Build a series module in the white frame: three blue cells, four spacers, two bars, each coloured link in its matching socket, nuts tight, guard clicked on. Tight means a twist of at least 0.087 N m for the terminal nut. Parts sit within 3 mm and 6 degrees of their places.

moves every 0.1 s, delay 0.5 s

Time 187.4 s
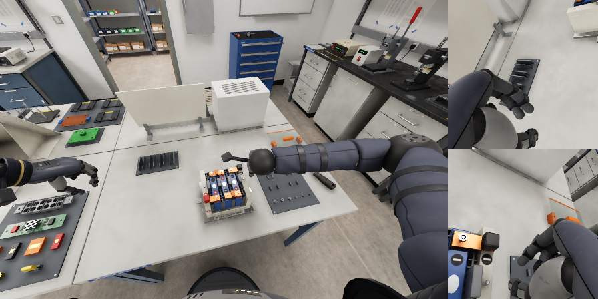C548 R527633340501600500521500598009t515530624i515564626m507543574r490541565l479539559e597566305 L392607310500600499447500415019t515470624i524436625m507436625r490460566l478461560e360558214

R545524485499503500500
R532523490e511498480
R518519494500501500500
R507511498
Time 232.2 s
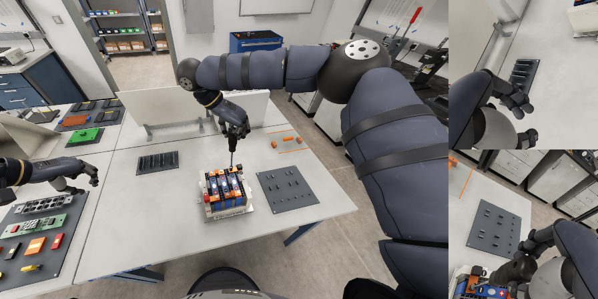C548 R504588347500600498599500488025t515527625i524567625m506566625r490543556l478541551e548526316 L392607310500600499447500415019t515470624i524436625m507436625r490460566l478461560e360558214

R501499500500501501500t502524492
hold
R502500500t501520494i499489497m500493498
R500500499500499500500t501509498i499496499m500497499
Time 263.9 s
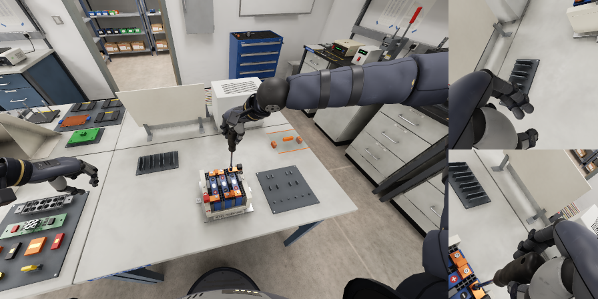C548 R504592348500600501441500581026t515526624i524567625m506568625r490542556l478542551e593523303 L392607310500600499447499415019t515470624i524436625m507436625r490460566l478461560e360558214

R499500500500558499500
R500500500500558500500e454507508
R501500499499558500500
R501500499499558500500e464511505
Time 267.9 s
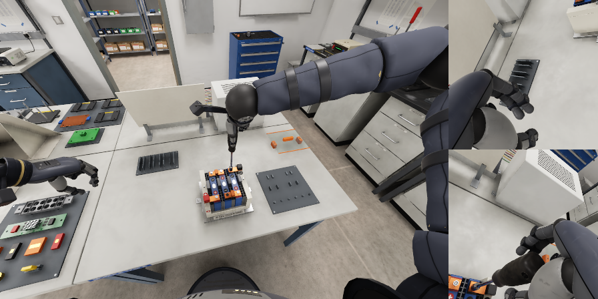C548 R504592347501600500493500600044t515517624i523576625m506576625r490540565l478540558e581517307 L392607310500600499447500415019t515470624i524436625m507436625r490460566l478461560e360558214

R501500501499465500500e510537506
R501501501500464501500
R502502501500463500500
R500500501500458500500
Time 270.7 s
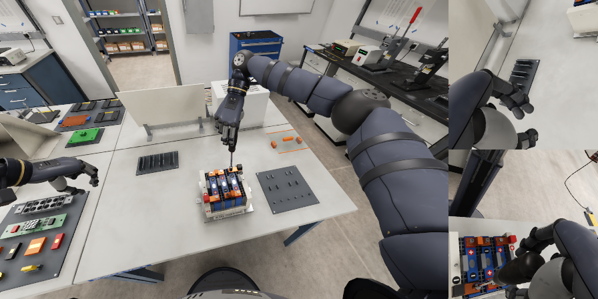C548 R504592348500600500459500409036t515521624i523572625m506572625r490540566l479539559e567547318 L392607310500600499447500415019t515470624i524436625m507436625r490460566l478461560e360558214

Rt501512497i500496499m500496498r500500499l500500499
Rt502521493i499492497m500492496r500500497l500500497
Rt502523493i499489497m500489496
R501500499500501500500r500500497l501500497
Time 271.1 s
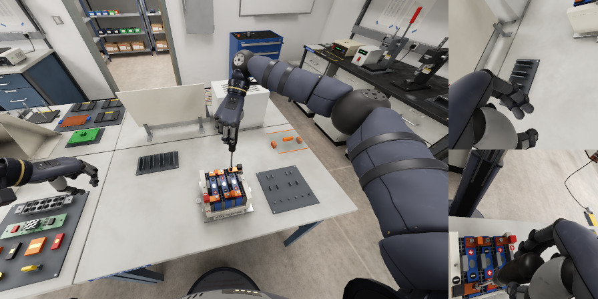C548 R504592348500600500459500409026t515525625i523566626m506566626r490540566l479539559e567547319 L392607310500600499447500415019t515470624i524436625m507436625r490460566l478461560e360558214

R500500499500517500500i498488497m499489496r500500497l501501498e516497497
R500500500500538500500l501501498
R502500500501550500500t502522493r500500497l500500498
R503500500500553501500e550494482
R502500500500553501500r499500497l500500498
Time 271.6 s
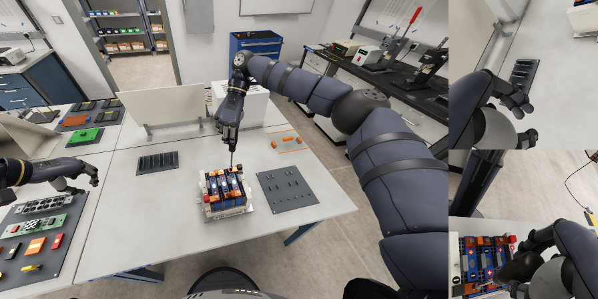C548 R504592348500600500459500409023t515528624i524566625m506566625r490540563l479539557e567547318 L392607310500600499447500415019t515470624i524436625m507436625r490460566l478461560e360558214

R500500500501552501500
R498500499501547501500e527474481
R499500499500542501500r500501499l500501499
R500500500500539501500
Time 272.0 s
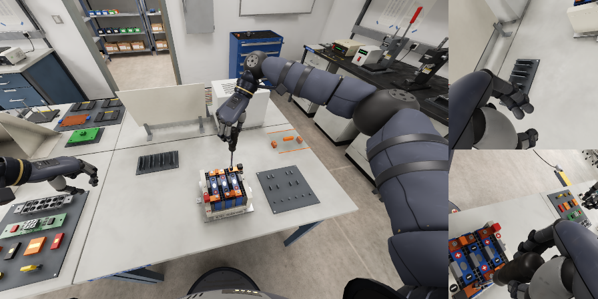C548 R504591348501600501422501438023t515528624i523566625m506565625r491540560l479540554e580546315 L392607310500600499447500415019t515470624i524436625m507436625r490460566l478461560e360558214

R500500500500536501500e500468491
R501500500500535500500r500501499l500501499
R500500499500535500500e494486499
R499500499500537500500
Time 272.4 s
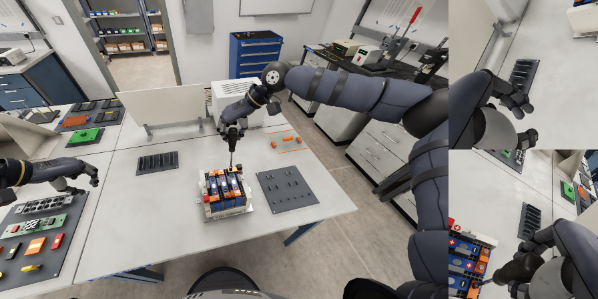C548 R504592348501600500400501509023t515528624i523566625m505565625r490540558l479540552e595539307 L392607310500600499447499415019t515470624i524436625m507436625r490460566l478461560e359558214

R500500501500540500500r500502499
R500500501501543500500
R499500500500547500500
R499500500500551500500e455490515
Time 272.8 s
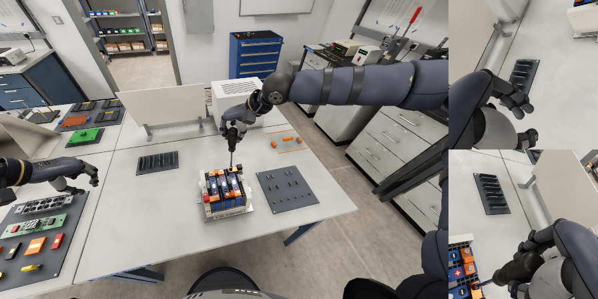C548 R504592348501600500421500561023t515528624i523566625m505565625r490541557l478541551e595526303 L392607310500600499447500415019t515470624i524436625m507436625r490460566l478461560e359558214

R499500501500553499500
R499500500500553499500e449494512
R500500500500553499500
R501500500499553499500e456504508
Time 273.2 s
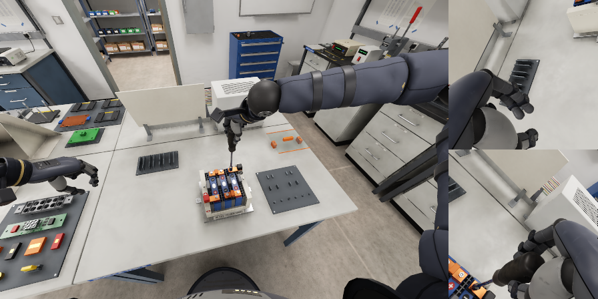C548 R504592348500600500468500595023t515528624i523566625m505565625r490543556l478542551e589522306 L392607310500600499447499415019t515470624i524436625m507436625r490460566l478461560e359558214

R500500499499553500500
R500500499499552500500e464509505
R500500499499552500500e465499499
R500500499500548500500e469496497
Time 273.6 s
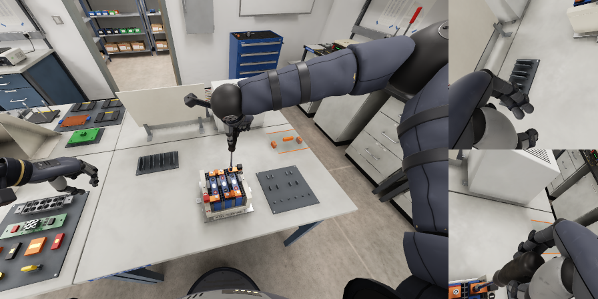C548 R504592348499600501544500590023t515528624i523566625m505565625r490543556l478542551e569519311 L392607310500600499447500415019t515470624i524436625m507436625r490460566l478461560e360558214

R499500499500539500500e477499498
R500500500500531500500t505522493e484502499
R501501500499528500500e480492493
R501500500500519500500e482487491
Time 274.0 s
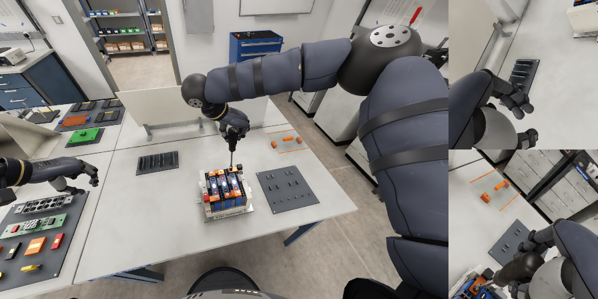C548 R504592348500600501595500531023t514528624i523566625m505566625r490543556l478542551e552522314 L392607310500600499447499415019t515470624i524436625m507436625r490460566l478461560e360558214

Rt507522493m500488495
hold
hold
hold
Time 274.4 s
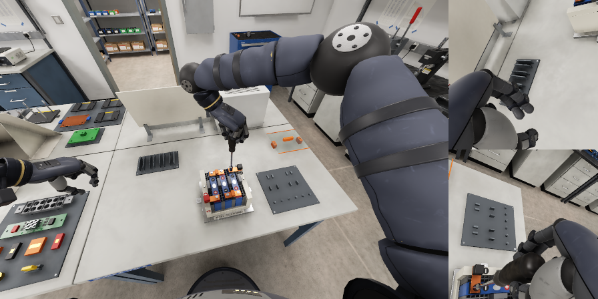C548 R504592348501600501596500470023t513528624i523565625m506566625r490543556l478542551e542521313 L392607310500600499447500415019t515470624i524436625m507436625r490460566l478461560e360558214

hold
Rt508522493
hold
R501500500
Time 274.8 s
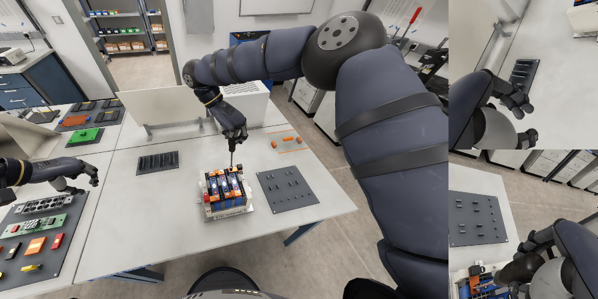C548 R504592348501600501589500455023t513528624i524565625m506566625r490543556l478542551e537518311 L392607310500600499447500415019t515470624i524436625m507436625r490460566l478461560e360558214

hold
hold
hold
R500500500500500500500t504514497i499493498m500493498
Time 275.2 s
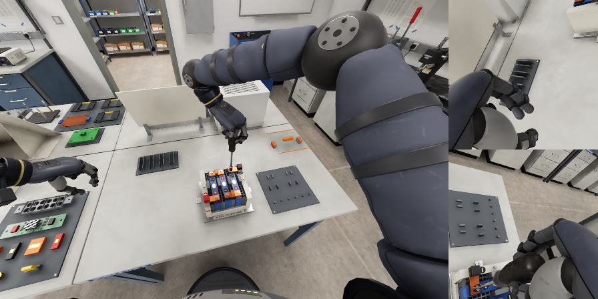C548 R504592348501600501589500455023t513528624i524565625m506566625r490543556l478542551e537518311 L392607310500600499447500415019t515470624i524436625m507436625r490460566l478461560e360558214

R500500500500499500500t501502500i500499500m500499500
R500500499500498500500t500499500i500501500m500501500e505503502
R501500499500494500500t500498500i500503500m500503500e508505504
R502501500499475500500t500497500i500504500m500504500e515505505
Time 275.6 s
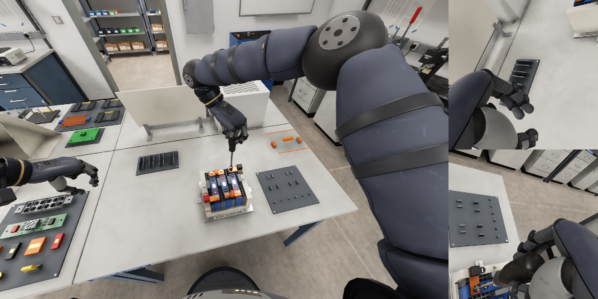C548 R504592348501600501589500455023t514527624i524565625m506566625r490543556l478542551e537518311 L392607310500600499447500415019t515470624i524436625m507436625r490460566l478461560e360558214

R501501500499456500500t501495500i500506500m500506500r500499501l500499501
R500500500500447500500t501493500i500508500m500507500r500499502
R500498499500446500500r500498506l501498505e529487496
R500499499500446500500r500499504l501499503
